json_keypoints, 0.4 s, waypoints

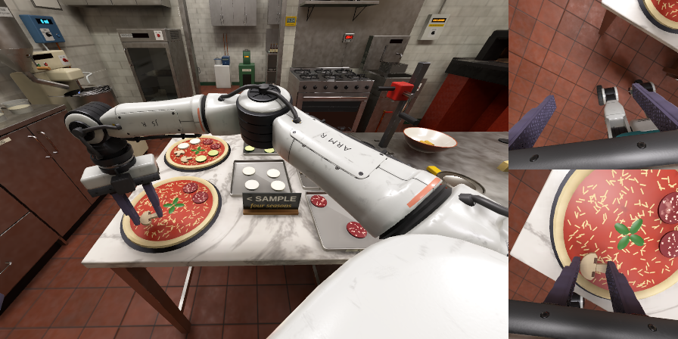R 550 -10 61, 0 0 -100, -19 -98 0, 44. L 369 213 211, 0 0 -100, 0 -100 0, 128. Base. Head -37 38. Camera 139 -52 449, 63 -48 -61, -61 -80 0
{"right": {"points": [550.4, -10.2, 180.6, 555.9, 21.6, 60.8, 544.1, -40.8, 60.5]}, "left": {"points": [368.7, 213.0, 331.1, 368.5, 139.0, 211.1, 368.6, 287.0, 211.1]}, "base": [0.0, 0.0, 0.000], "head": [-0.651, 0.660]}

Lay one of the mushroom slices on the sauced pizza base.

{"right": {"points": [551.7, -10.3, 161.2, 557.3, 21.2, 41.4, 545.7, -40.6, 41.1]}, "left": {"points": [368.7, 213.1, 331.0, 368.5, 139.0, 211.1, 368.6, 287.0, 211.0]}, "base": [-0.1, 0.0, 0.000]}
